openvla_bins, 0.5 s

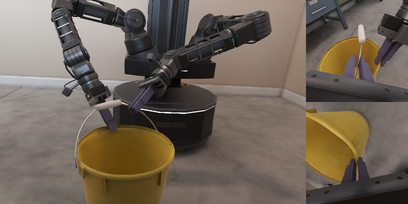R -138 86 742, 44 90 6, -42 15 89, 8. L -59 20 704, -52 68 -51, -58 15 80, 13. Camera 585, 7 -95 -32

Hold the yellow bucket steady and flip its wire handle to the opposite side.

128 128 128 128 128 128 17 120 130 141 104 141 118 30
